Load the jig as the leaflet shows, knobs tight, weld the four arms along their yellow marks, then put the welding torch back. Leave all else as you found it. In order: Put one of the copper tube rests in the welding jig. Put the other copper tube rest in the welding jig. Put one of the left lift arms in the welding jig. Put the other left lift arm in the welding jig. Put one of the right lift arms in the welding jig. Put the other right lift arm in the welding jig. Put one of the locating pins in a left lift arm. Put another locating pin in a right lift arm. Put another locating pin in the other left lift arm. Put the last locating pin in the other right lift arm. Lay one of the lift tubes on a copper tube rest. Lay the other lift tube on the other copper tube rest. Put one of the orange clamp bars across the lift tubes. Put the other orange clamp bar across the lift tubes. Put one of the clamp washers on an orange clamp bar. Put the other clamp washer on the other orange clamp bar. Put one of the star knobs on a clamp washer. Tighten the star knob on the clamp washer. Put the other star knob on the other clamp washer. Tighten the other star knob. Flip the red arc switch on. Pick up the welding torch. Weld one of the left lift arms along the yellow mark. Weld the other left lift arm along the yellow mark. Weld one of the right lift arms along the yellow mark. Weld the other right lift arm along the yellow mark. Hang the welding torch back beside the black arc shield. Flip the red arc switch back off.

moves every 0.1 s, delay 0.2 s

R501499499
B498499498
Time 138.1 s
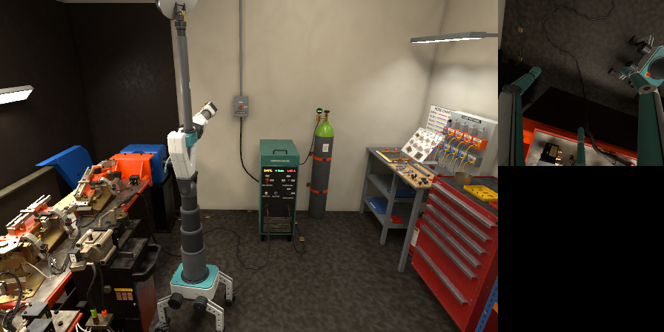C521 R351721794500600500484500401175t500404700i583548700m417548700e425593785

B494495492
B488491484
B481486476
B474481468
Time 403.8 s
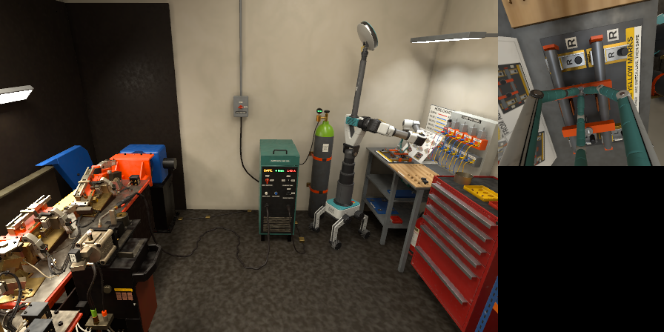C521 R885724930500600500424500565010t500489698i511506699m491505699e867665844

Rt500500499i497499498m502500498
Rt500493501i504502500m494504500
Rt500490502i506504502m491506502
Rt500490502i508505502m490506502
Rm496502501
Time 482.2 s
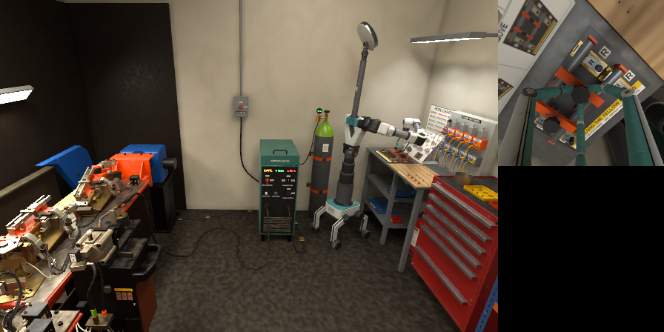C521 R885719929500600500400500505032t500477699i518511698m480510698e867664844

R498498500500573500500e499503498
R498498500500573500500t500528490i465482484
R498498500500573500500
R498498500500573500500
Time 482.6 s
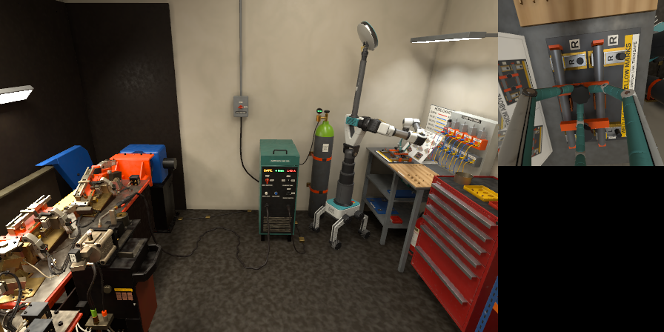C521 R885719929500600500433500575032t500477698i518512698m479510699e867664844

R498498500500562500500
R498498500500541500500t500526491i466479484m538478482
hold
hold
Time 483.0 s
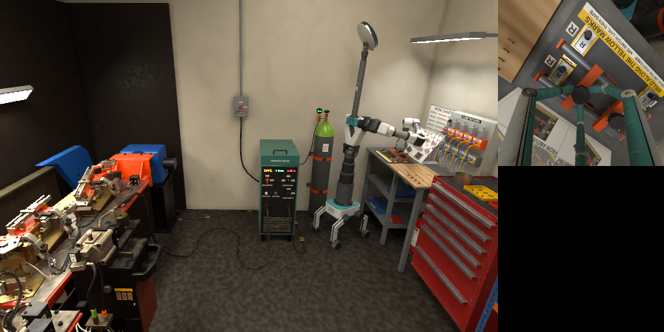C521 R885719929500600500496500600032t500478698i518512698m479511699e867666845

hold
hold
Rt500520494i474484489m530483488
Rt500507498i491494497m510494497
R498499500t500499500i501500500m499500500
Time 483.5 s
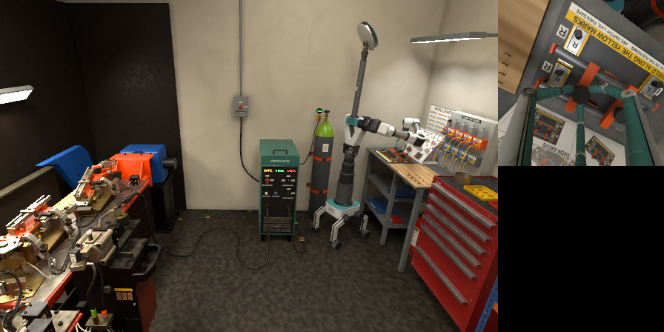C521 R885719929500600500503500600036t500477698i519513699m477512699e867667845

Rt500499500i501500500m499500500
Rt500498500i501500500m499500500
Rt500498500i502501500m499500500
Rt500496500i503502500m498501500
Rt500498500
Rt500499500i502501500
Rt500499500i503501500m500501500
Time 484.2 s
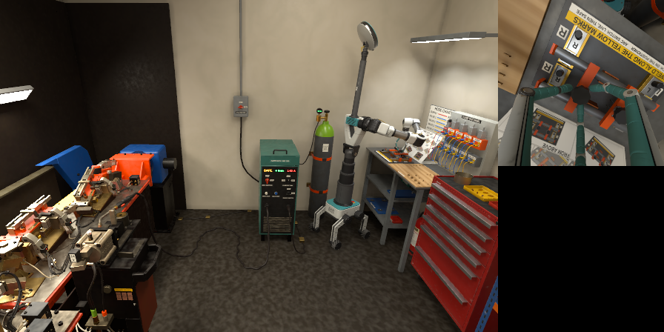C521 R885719929500600500503500600043t500473698i523515699m474514699e867667845

Rt500498501m500501500
Rt500498501
R499499500500496500500t500498501i501500501
R499499500500477500500m499501500
R499499500500455500500i501499500
R499498500500437500500
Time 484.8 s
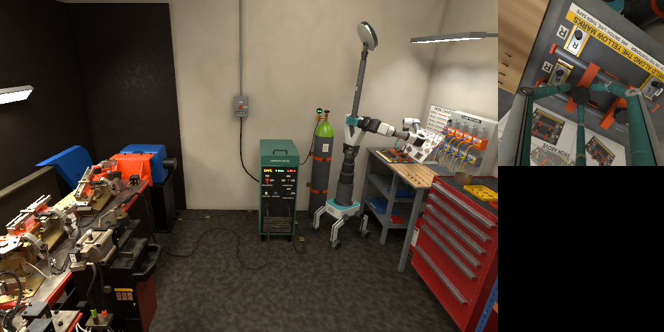C521 R885719929500600500500500600047t500470700i526516699m474514699e867667845

R498498501500429500500
R498499500500426500500
R498499501500425500500
R499499501500425500500
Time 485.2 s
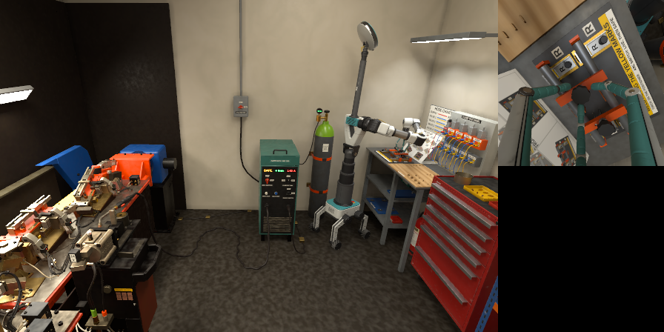C521 R885719929500600500440500580048t500470700i526515699m474515699e867664844

R499499501500424500500
R499499500500425500500
R498499500500425499500
R498498500500425499500
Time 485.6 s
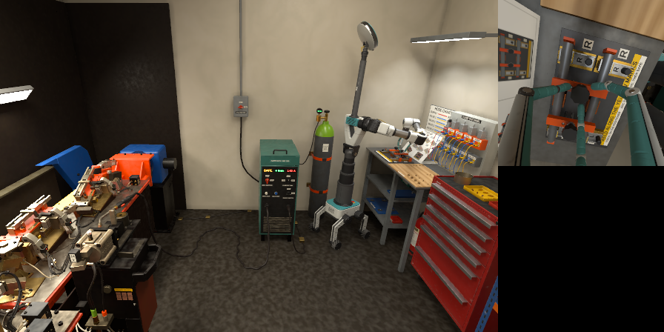C521 R885719929500600500400500509048t500470700i526515699m474515699e868662844

R498499500500424500500
R499499500500424500500
R499499500500425500500
R499498500500425500500
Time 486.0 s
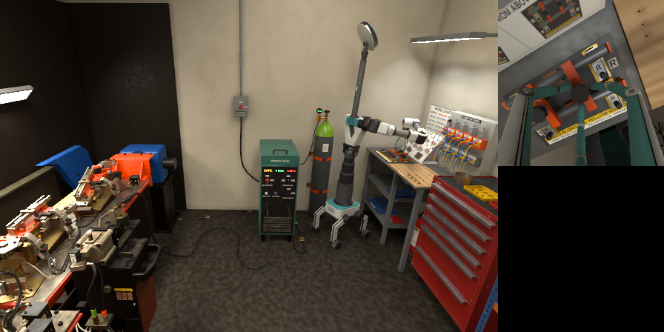C521 R885719929500600500426500433048t500470700i526515699m474515699e868660843

R498498501500425500500
R499498501500425500500
R499499501500425500500
R499499500500425500500
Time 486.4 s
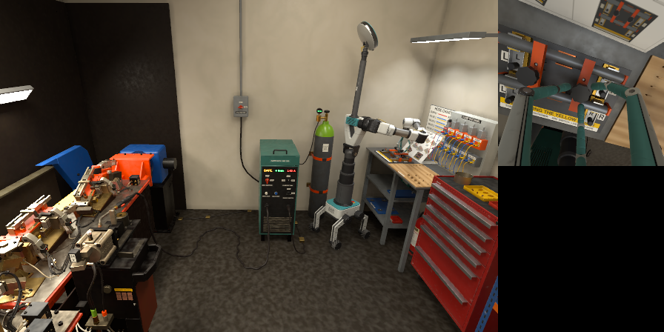C521 R885719929500600500499500400048t500470700i526515699m474515699e868658843

R499499500500424500500
R498499500500424500500
R498499501500424500500
R498499501500425500500
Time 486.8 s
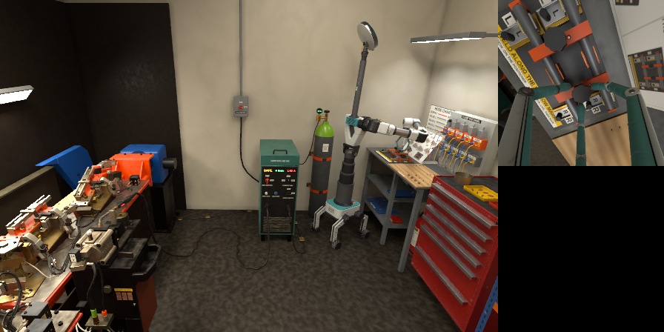C521 R885719929500600500573500431048t500470700i526515699m474515699e869657842

R499498501500425500500
R499498501500425500500
R499499500500425500500
R498499500500425500500
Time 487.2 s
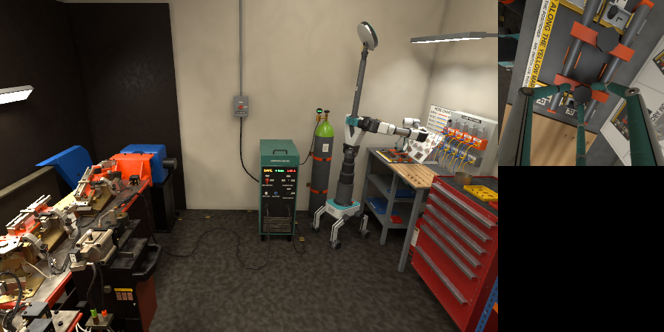C521 R885719929500600500600500507048t500470700i526515699m474515699e869656842

R498499500500428500500e500494497
R498498501500447500500
R499499501
hold
